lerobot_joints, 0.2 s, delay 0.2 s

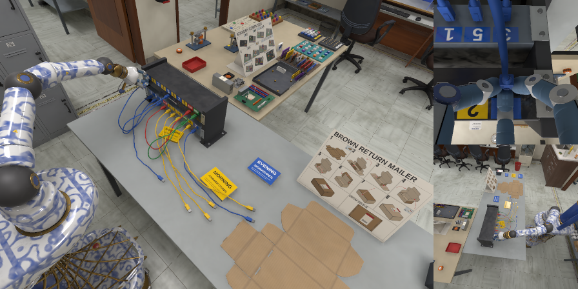R joints -63 72 -60 65 47 25 -43, 730 351 186, 75 0 -67, 33 86 38, 6, tips 0 -13 145, 13 8 145, -4 2 145. Torso joints 588. Base. Camera 166 -582 944, 52 38 -77, 67 -74 8
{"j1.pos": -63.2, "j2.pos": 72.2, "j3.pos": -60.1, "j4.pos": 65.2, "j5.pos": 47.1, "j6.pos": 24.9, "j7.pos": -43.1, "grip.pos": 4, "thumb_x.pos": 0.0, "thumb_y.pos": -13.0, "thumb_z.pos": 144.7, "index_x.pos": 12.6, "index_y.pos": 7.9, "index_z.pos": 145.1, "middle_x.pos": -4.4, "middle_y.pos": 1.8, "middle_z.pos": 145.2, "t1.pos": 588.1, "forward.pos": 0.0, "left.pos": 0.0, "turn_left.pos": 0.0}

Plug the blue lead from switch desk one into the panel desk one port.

{"j1.pos": -61.5, "j2.pos": 73.2, "j3.pos": -60.2, "j4.pos": 62.3, "j5.pos": 46.9, "j6.pos": 25.9, "j7.pos": -42.4, "grip.pos": 0, "thumb_x.pos": 1.0, "thumb_y.pos": 1.8, "thumb_z.pos": 135.7, "index_x.pos": -2.1, "index_y.pos": -7.6, "index_z.pos": 133.1, "middle_x.pos": 2.0, "middle_y.pos": -3.5, "middle_z.pos": 140.8, "t1.pos": 588.1, "forward.pos": 0.0, "left.pos": 0.0, "turn_left.pos": 0.0}
